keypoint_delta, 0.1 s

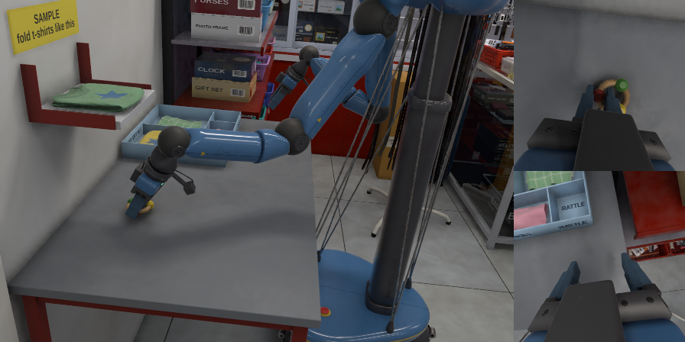R 98 519 1709, -53 85 5, 9 0 100, 79. L -265 599 983, -46 88 9, 19 0 98, 23. Base. Camera 1443, 3 43 90, 100 -7 0

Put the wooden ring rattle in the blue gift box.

R500500500 L506491500495499477504499523 B500500500
